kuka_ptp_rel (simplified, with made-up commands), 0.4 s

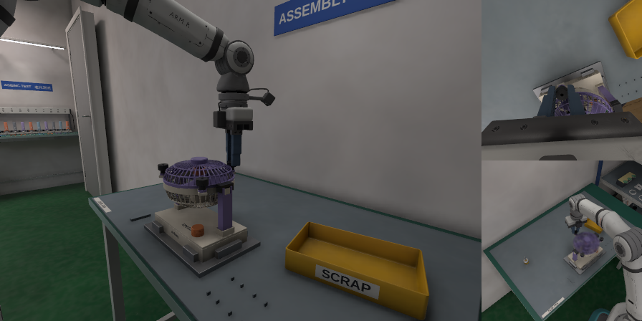R joints 29 27 86 0 68 5, 557 -281 168, -1 0 -100, -56 -83 0, 19. Torso joints 372. Base. Camera 98 -593 275, 83 53 -19, 54 -84 1

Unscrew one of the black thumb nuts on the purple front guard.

PTP_REL {A1 -0.27, A2 -0.44, A3 0.71, A4 0.31, A5 -0.39, A6 -51.09}
GRIP(10.3)
